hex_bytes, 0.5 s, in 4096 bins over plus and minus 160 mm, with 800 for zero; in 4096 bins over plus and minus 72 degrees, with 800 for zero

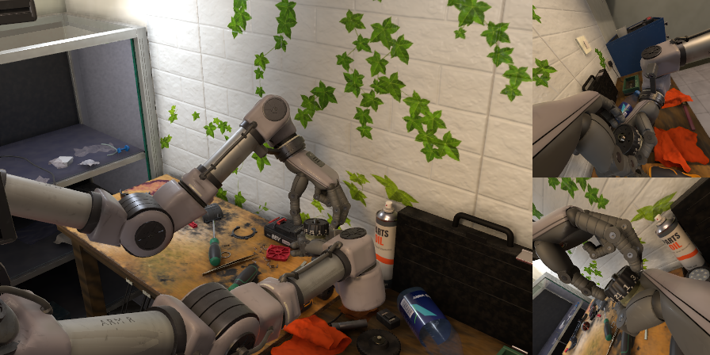R 35 609 982, -84 15 52, 54 15 83, 3, tips 28 65 99, 26 108 122, 5 57 121, -11 54 122, -40 102 103. L 80 556 970, -4 98 -19, -94 2 34, 57, tips 14 -11 124, 24 -82 125, 5 -83 125, -12 -43 57, -28 -39 52. Base. Camera 1462, -1 43 90, 100 3 0

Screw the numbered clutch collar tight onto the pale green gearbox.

800800800800800800FFF8008008008008008008008008008008008008008008007EF7F180080380818D65D8097E88047FC820802800824800803818843801809839800800800
